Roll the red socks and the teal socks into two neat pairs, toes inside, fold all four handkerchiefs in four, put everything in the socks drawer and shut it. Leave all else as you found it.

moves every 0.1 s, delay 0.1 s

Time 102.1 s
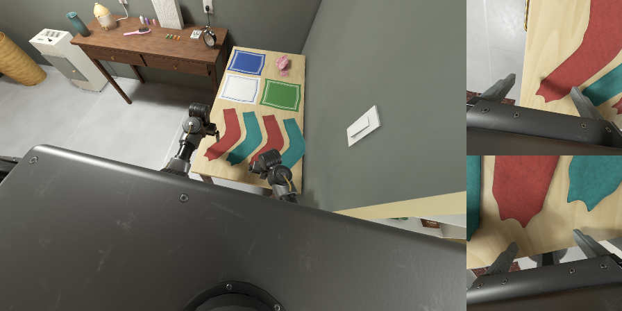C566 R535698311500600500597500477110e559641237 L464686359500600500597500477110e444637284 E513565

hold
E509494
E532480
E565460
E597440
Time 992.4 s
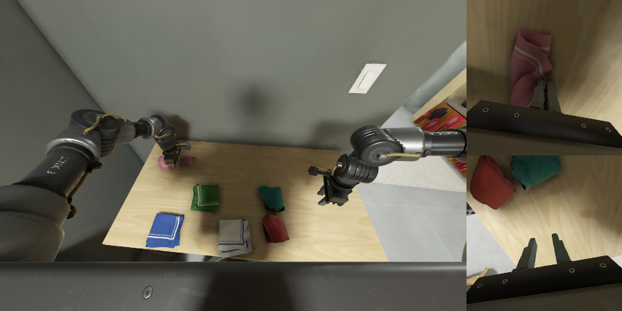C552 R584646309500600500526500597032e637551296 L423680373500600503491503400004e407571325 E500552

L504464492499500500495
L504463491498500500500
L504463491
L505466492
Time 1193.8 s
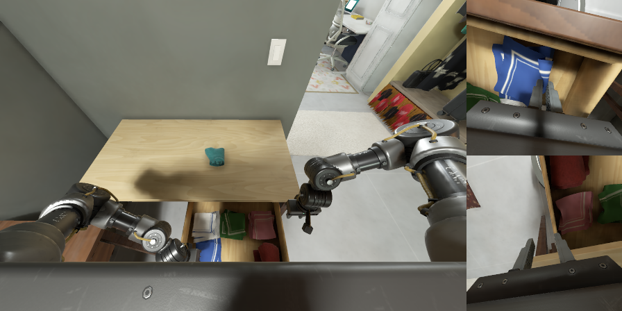C552 R564671300500600500400500500040e616571313 L457707266517599503401517500009e389613293 E500552

L499500500500500504504
L499500501500500504500
L499500500500500504504
L499500500500500504509
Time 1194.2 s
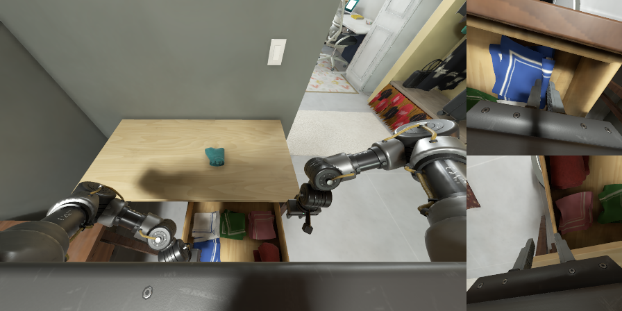C552 R564671300500600500400500500040e616571313 L456707266511599503401511500013e393614294 E500552

L498499499500500505500
L498497500500500505510
L498496500500500505500
L498495500500500505500
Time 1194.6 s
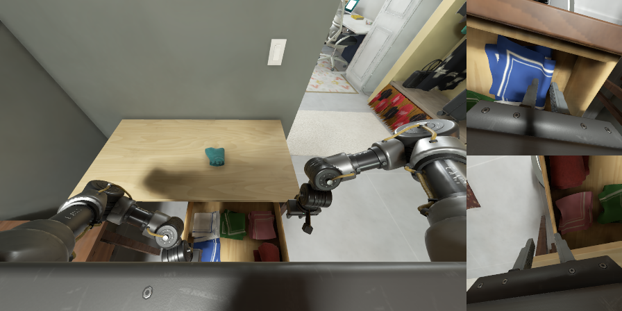C552 R564671300500600500400500500040e616571313 L456706266505600503400505500024e399615296 E500552

L498489501
L499481502500500502500
L499477503500500502500
L501477504500500502503
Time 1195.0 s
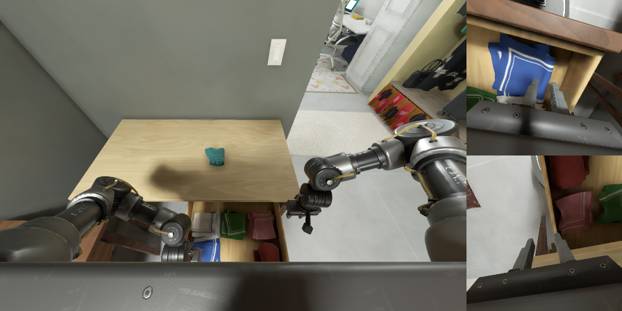C552 R564671300500600500400500500040e616571313 L455699266501600503400501500024e404614301 E500552

L503477508e524484523
L505477513500500501506e526476529
L505476516e527470531
L505478515e524470528
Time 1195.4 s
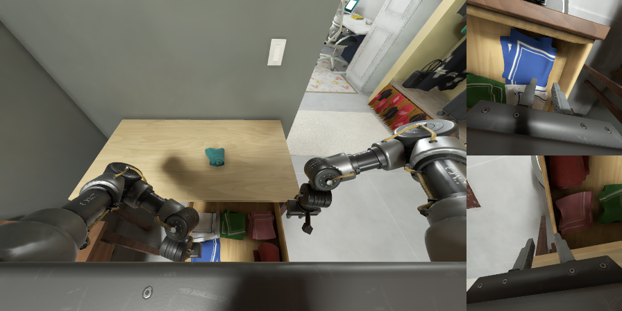C552 R564672300500600500400500500040e616571313 L457689271500600504400500500030e414606311 E500552

L503486509e516480518
L501495503
hold
hold
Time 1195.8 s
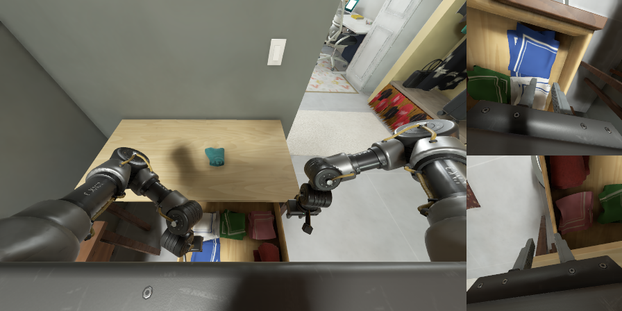C552 R564671300500600500400500500040e616571313 L458686274500600503400500500030e418600316 E500552

hold
L503488517500500500506
L505475534501500500513e502459522
L506469542e501448525
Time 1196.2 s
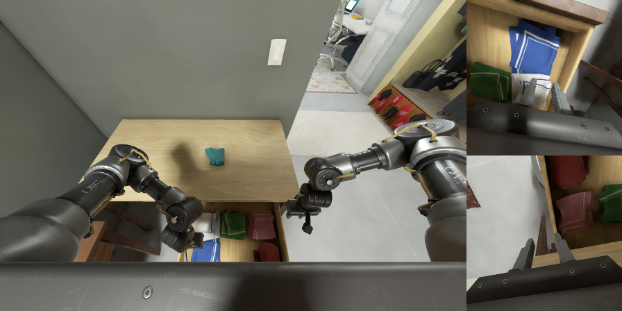C552 R564671300500600500400500500040e616571313 L459681281500600504400500500033e418593320 E500552

L506469542501500500517e496453519
L506470541e491458514
L505471541500500500508
L507479543501499500500
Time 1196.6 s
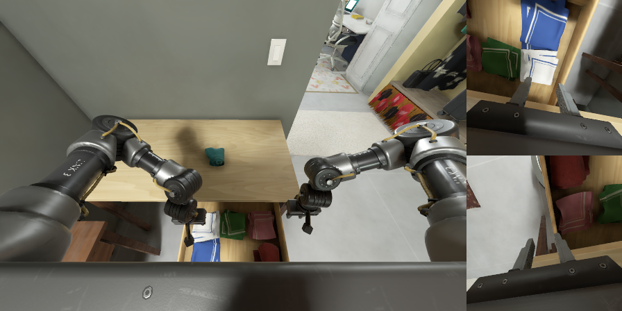C552 R564671300500600500400500500040e616571313 L461668298500600505400500500058e415574326 E500552

L508488545501498500507
L508493545501498500500
L507493546501498500508
L507493545501497500500
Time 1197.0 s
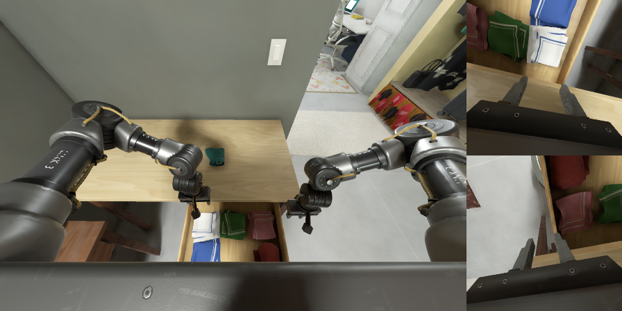C552 R564671300500600500400500500040e616571313 L464664317500600506400500497073e413567327 E500552

L508492546501497500507
L508493545501498500500e507489503
L508493545501498500508e508489503
L508493545501498500500e510490503
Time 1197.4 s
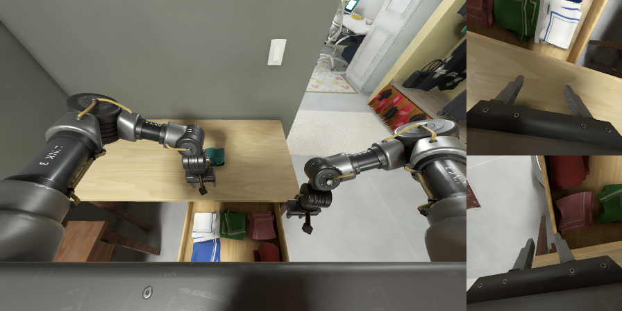C552 R564672300500600500400500500040e616572313 L468661336499600507400500494088e415563328 E500552

L508493546502497500507e515491504
L507493545502497500500
L508493545501498500505
L508498544501498500500
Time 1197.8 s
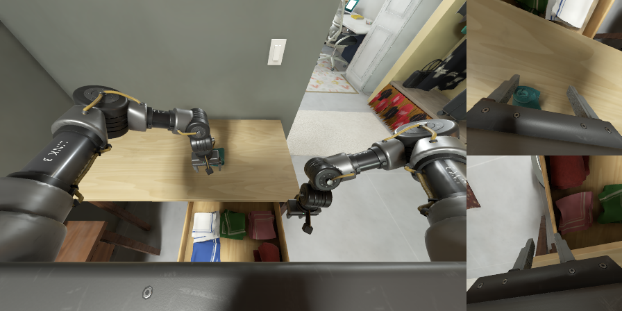C552 R564671300500600500400500500040e616571313 L471658355499600508400500490100e422559330 E500552

L507505542501498500505
L506508540
L506508540500498500505
L506509541
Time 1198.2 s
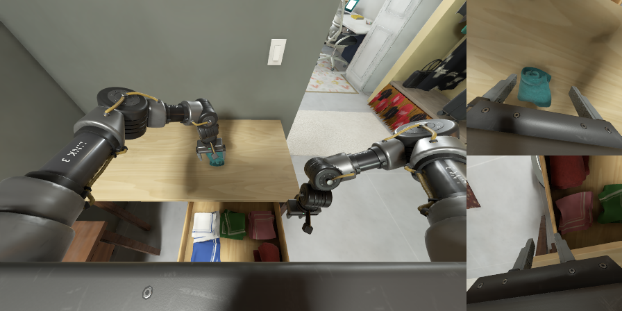C552 R564671300500600500400500500040e616571313 L474660373499600508401500487110e436563330 E500552

L507508538501498500500
L505504523
L502501509
hold
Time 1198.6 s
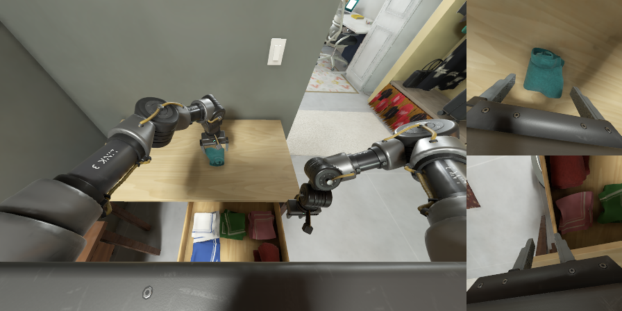C552 R563671300500600500400500500040e615571313 L475662383499600508401500486110e449567328 E500552

hold
hold
L499506500500499500500
L498512501500498500500
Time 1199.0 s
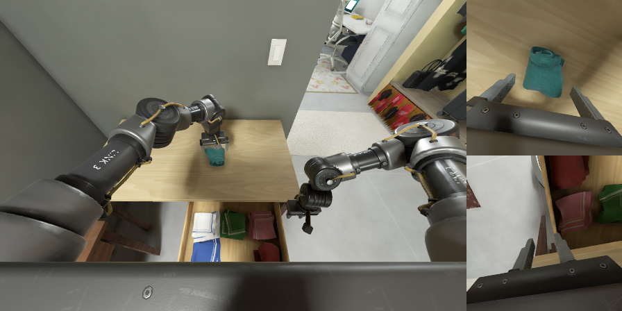C552 R564671300500600500400500500040e616571313 L475663384499600508401500485110e450568328 E500552

L497515501500497500500
L497516501500496500500
L498518501
L500520500e515517492
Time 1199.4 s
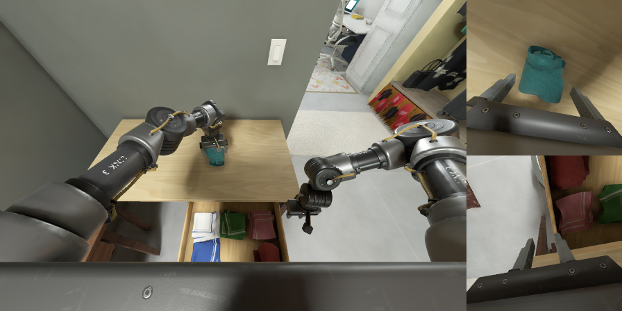C552 R564671300500600500400500500040e616571313 L474670384498600508402500481110e455575325 E500552

L500520501e515519490
L499520500e517523488
L500515500e513520489
L500509501e507512493
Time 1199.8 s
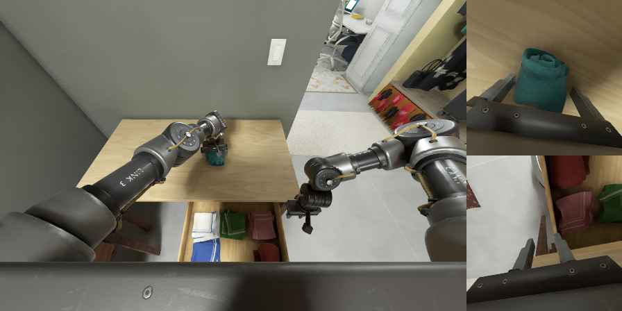C552 R564671300500600500400500500040e616571313 L474678384498600508402500481110e461583321 E500552

L500507501
L500507500
hold
L501501500
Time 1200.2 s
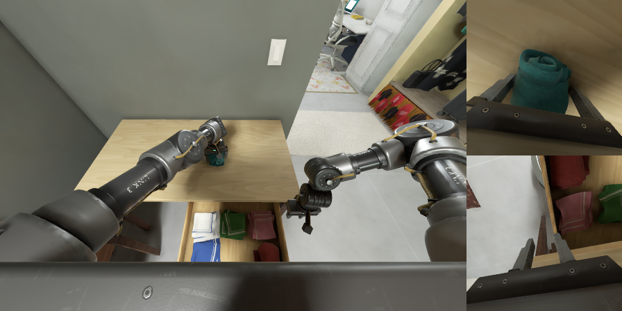C552 R564672300500600500400500500040e616571313 L474681384498600508402500481110e462586320 E500552

hold
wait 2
L500500500500500500497
L500501500500500500496
Le498498501
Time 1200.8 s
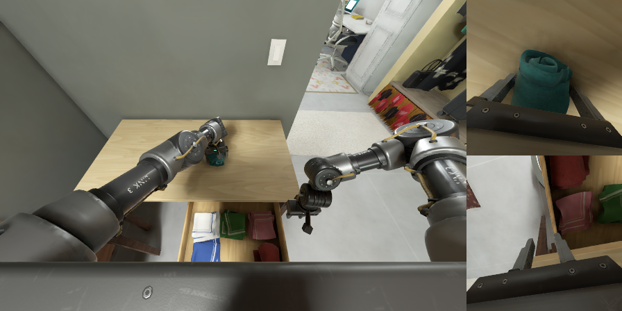C552 R564672300500600500400500500040e616571313 L475681384498600508402500481110e462586319 E500552

hold
L500500500501500500497
L500500500
L500500500500500500497
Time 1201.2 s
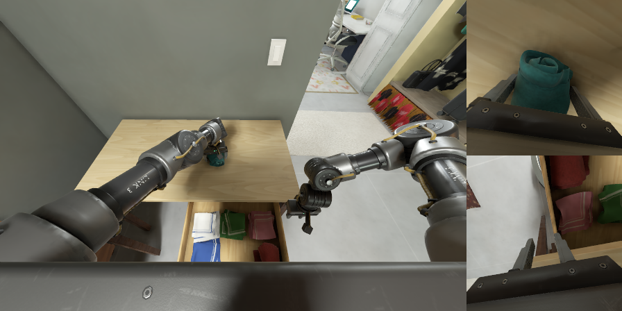C552 R564672300500600500400500500040e616571313 L475681384498600509402500481103e462586320 E500552

hold
L500500500500500500497
hold
L500499500500500500497
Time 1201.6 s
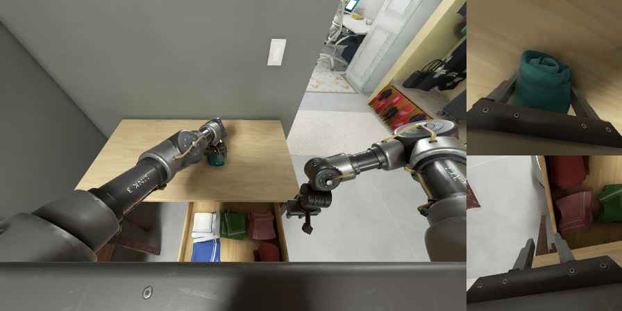C552 R564672300500600500400500500040e616571313 L475681384498600509402500481097e462586320 E500552

hold
L500500500500500500497
hold
hold
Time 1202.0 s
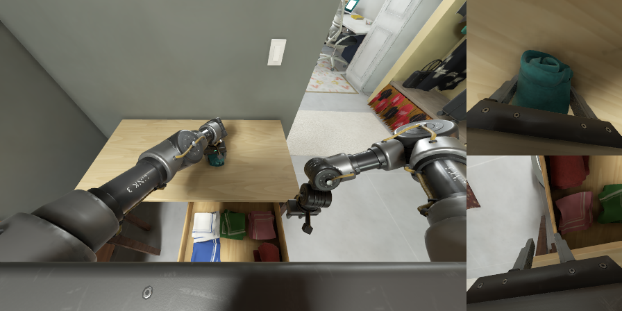C552 R564672300500600500400500500040e616571313 L475681384498600509402500481091e462586320 E500552

hold
L500500500500500500497
L500500499500500500496
L501500499500500500497
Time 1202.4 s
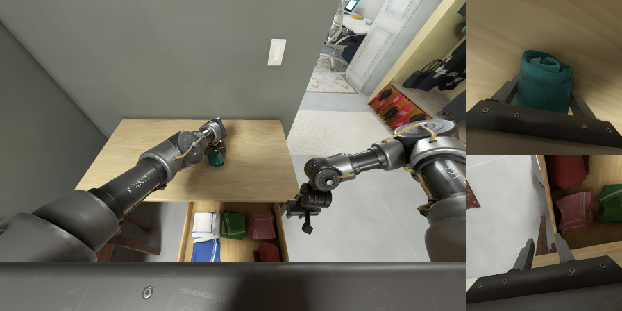C552 R564672300500600500400500500040e616571313 L475681384498600509402500481087e462586320 E500552

hold
L500499500500500500497
hold
L500500500500500500497
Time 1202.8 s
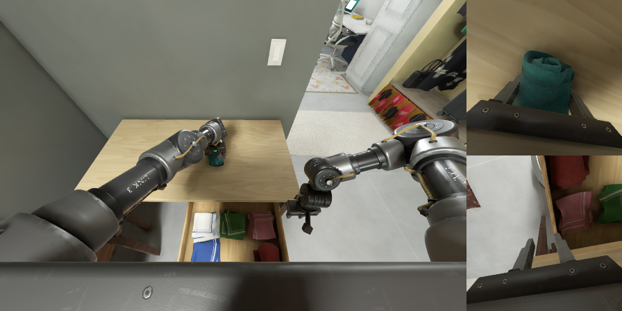C552 R564672300500600500400500500040e616571313 L475681384498600509402500481082e462586320 E500552

L500500500
L500500500
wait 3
L500500500500500500497
L500500500500500500508
